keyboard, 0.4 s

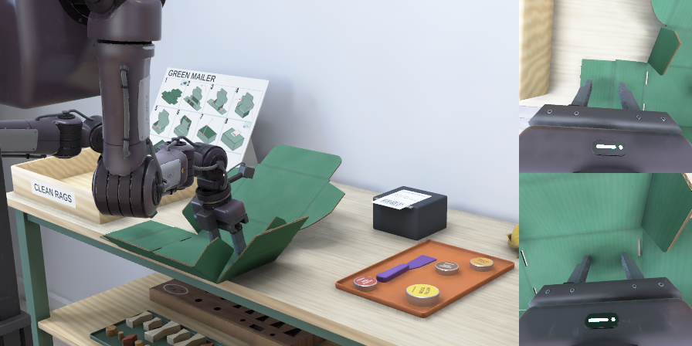R -82 615 1599, 18 97 17, 70 0 -71, 59. L -279 573 1775, 33 90 30, 71 -2 -70, 50. Base. Camera 631, -1 27 96, 100 4 0

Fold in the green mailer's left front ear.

R> a1 L> a83 f19 s52 l1
